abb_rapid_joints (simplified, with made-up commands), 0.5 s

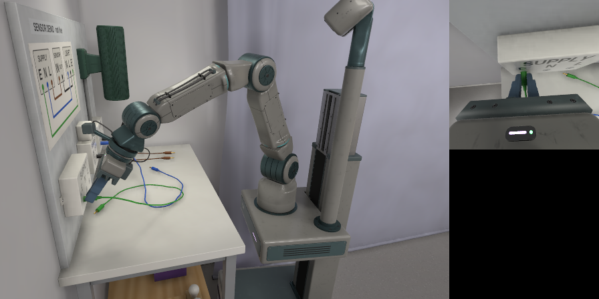R joints -39 22 -13 91 -13 35 30, 631 271 149, 57 8 -82, 14 -99 0, 11. Torso joints 359. Base. Camera 410 930 507, -14 -93 -35, -99 14 3
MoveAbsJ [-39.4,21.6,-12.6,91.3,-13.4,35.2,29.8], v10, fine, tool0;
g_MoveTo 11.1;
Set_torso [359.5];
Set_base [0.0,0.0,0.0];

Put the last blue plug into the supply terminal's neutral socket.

MoveAbsJ [-40.6,16.6,-14.7,94.4,-14.9,38.7,33.4], v80, fine, tool0;
g_MoveTo 25.1;
Set_base [-0.3,0.0,0.1];
